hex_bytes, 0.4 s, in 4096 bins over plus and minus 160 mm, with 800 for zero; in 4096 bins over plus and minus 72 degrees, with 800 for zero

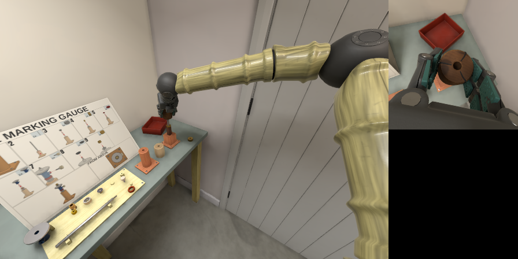R -141 324 647, -22 76 62, 94 0 34, 51. Base. Camera 536, 0 56 83, 100 0 0

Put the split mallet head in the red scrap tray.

98580563D800800800A1E800800800
